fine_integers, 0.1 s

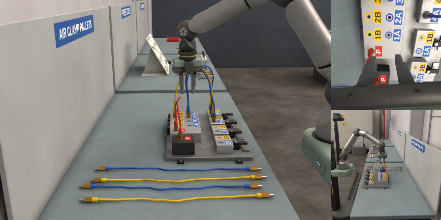R 550 -172 204, 0 2 -100, -99 -13 0, 32. Base. Camera 587 1189 552, 3 -95 -30, -100 -3 -2
54976,-17175,20396,-23528,20660,202,3179,0,0,0

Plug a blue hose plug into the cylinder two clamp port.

50297,-13943,20581,-24577,18039,1982,3178,-8,-6,1
